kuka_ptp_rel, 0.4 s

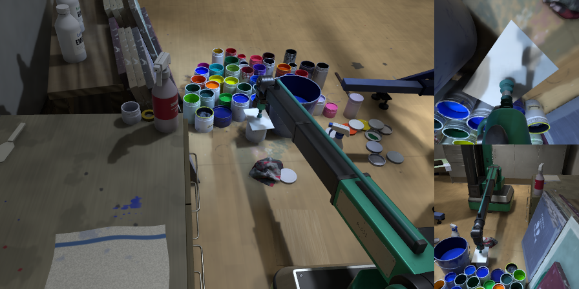R joints 83 80 282 285 0 -79 -54, 175 -1026 135, 0 -1 -100, 49 87 -1, 40. Torso joints 10. Camera 547 242 1186, -10 -71 -69, -99 9 5

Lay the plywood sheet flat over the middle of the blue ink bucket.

PTP_REL {A1 0.28, A2 0.69, A3 -63.0, A4 -63.1, A5 -0.11, A6 13.10, A7 -0.24}
